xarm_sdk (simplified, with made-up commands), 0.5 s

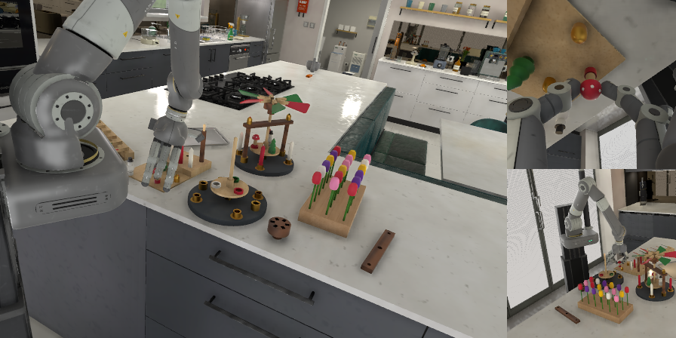R 350 255 53, -24 6 -97, -40 -91 4, 24, tips 0 -26 176, 30 107 170, 0 21 178, -30 107 170. Base. Camera -23 -698 569, 56 71 -43, 82 -56 14
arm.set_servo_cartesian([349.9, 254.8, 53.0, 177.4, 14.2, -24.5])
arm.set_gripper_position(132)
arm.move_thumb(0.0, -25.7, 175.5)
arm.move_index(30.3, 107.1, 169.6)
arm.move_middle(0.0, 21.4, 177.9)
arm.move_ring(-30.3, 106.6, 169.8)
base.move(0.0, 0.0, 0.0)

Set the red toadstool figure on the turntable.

arm.set_servo_cartesian([360.5, 222.4, 121.9, 177.7, 14.3, -28.9])
arm.set_gripper_position(51)
arm.move_thumb(0.0, -17.3, 173.0)
arm.move_index(30.3, 95.5, 175.9)
arm.move_middle(0.0, 8.2, 173.5)
arm.move_ring(-30.3, 95.1, 176.1)
